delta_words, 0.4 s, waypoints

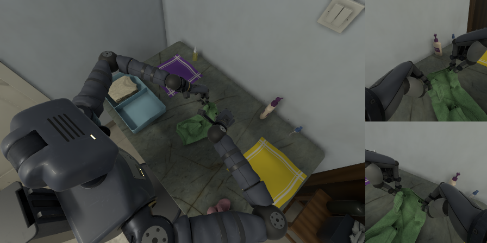R 166 740 388, -11 91 40, 74 -19 64, 0, tips 16 41 124, 16 53 126, 7 45 63, -10 43 56, -22 42 51. L 108 741 472, 33 90 -26, -88 20 -43, 0, tips 17 -39 124, 16 -52 126, 6 -45 63, -10 -43 56, -22 -42 51. Base. Camera 876, -2 90 44, 100 2 0

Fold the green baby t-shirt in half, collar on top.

R left 40 near 20 tipaway 0t506542475i510457471m500499501r500500500l501499501 L left 30 near 20 tipaway 0t504460476i510542472m500501501r500500500l501501501 B500500500
